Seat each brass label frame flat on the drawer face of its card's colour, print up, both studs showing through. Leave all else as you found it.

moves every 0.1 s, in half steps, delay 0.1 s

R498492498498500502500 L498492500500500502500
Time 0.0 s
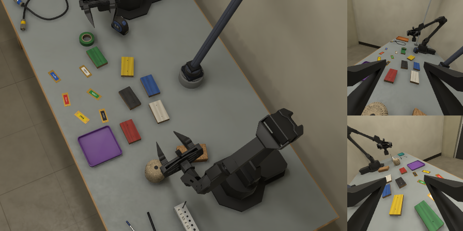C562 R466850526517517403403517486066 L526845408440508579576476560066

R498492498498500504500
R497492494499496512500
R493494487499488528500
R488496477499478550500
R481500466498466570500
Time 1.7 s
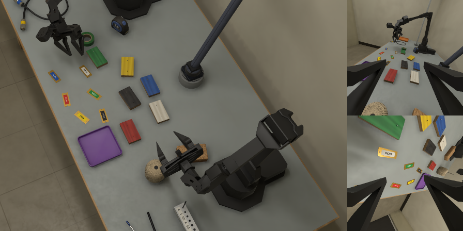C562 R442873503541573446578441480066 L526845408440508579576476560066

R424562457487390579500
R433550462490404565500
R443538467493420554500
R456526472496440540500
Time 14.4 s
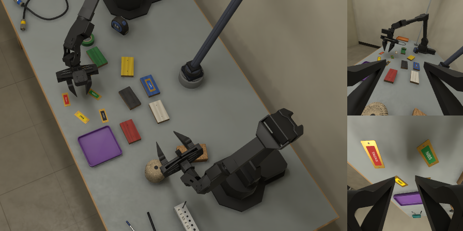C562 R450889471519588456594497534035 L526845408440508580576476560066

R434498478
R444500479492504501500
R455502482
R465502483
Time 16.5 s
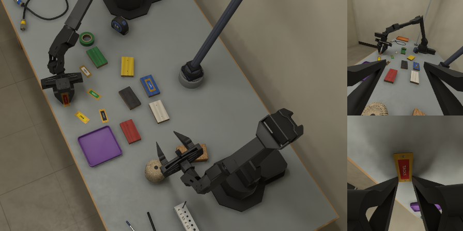C562 R436899467517586452595498531023 L526845408440508580576476560066

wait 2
R488496495
R475492490498502502500
R457492484498504502500
R443492483500508504500
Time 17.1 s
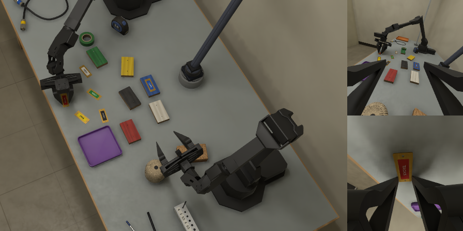C562 R435899466517586451595498530023 L526845408440508580576476560066

R435492482500508502500
R433492482500508502500
R445490485498506502500
R461488490498504502510
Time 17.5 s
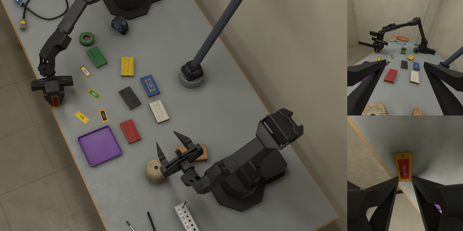C562 R426899464515586451597498526023 L526845408440508580576476560066

R479488492498502498500
R489486493499500492500
R495486493
R495486493
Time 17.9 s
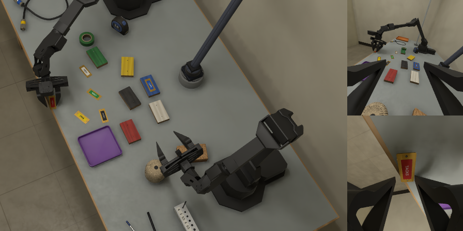C562 R423899463516586452597495525033 L526845408440508580576476560066

R495486493498500500492
hold
hold
hold
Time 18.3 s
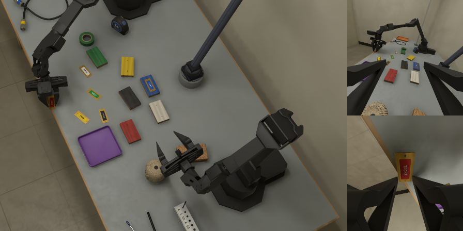C562 R423899463518586452597494525025 L526845408440508580576476560066

hold
hold
R494486495496500502496
hold
hold
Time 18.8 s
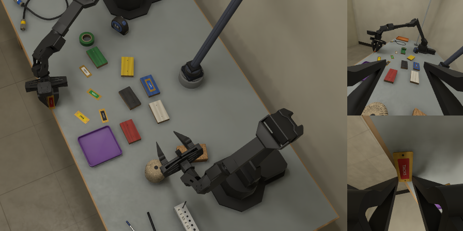C562 R423899463518586452597494525024 L526845408440508580576476560066

R494486495496502502495
hold
hold
R494488495498500496500
R497490494501500486500
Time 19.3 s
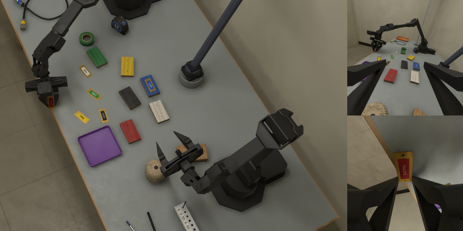C562 R423899463518586451597494525023 L526845408440508580576476560066

R503484494501500488500
R508470499496500504500
R522458500493500515500
R536448499492500521500
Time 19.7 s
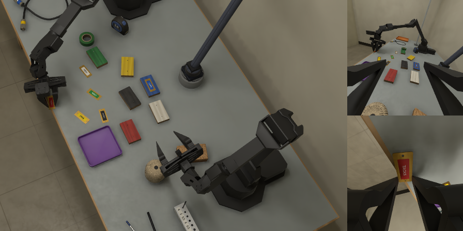C562 R423899463521585452596490524023 L526845408440508580576476560066

R553434493
R580422483495494510500
R589412472493490507500
R591412466491490507500
